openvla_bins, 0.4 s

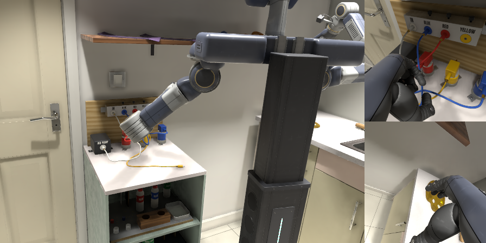R 641 -306 1390, -6 95 31, -23 -31 92, 96, tips 15 -12 123, 21 106 124, 4 106 125, -13 107 122, -28 104 102. L -138 -7 1455, 5 69 72, 97 15 -21, 6, tips 17 -32 106, 18 -62 107, 6 -44 74, -10 -40 66, -21 -39 59. Base. Camera 640, 6 -95 -31

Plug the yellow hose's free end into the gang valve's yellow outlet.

128 128 128 128 128 128 255 128 128 128 128 128 128 128 128 128 128 128 128 128 128 128 178 173 113 102 212 160 14 128 128 128 128 128 128 128 128 128 128 128 128 128 128 128 128 128 128
